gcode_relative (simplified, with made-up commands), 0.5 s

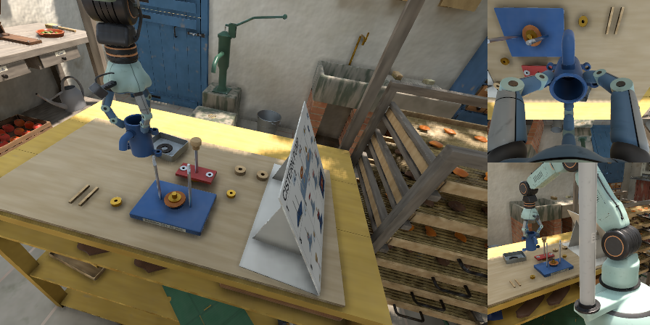R 526 132 236, 0 0 -100, 50 87 0, 51, tips 0 -34 146, 28 17 145, -29 17 146. Base. Camera 85 -206 547, 77 10 -63, 21 -97 11

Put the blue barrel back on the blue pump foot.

G91 G1 X-28.9 Y-84.1 Z61.9 A0.0 B0.0 C0.0 S36.3
